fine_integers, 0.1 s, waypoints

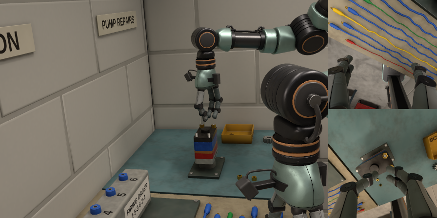R 466 -453 172, 0 0 -100, -78 -62 0, 17, tips 0 -17 145, 12 16 147, -12 16 146. L 545 237 162, 0 0 -100, 0 -100 0, 126, tips 0 75 145, 12 -74 147, -12 -74 147. Base. Camera 789 687 521, -15 -95 -26, -98 18 -8
46642,-45346,17241,-28261,13680,46,1653,0,-1746,14500,1152,1608,14661,-1151,1627,14607,54535,23669,16244,-31394,-1,29,12610,0,7514,14544,1152,-7409,14653,-1151,-7409,14653,0,0,0

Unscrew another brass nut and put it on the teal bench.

47698,-47622,17202,-24794,19253,60,1739,0,-1735,14502,1152,1620,14657,-1152,1638,14603,54500,23649,16235,-31402,0,15,12610,0,7516,14543,1152,-7410,14652,-1152,-7410,14652,-64,20,-1
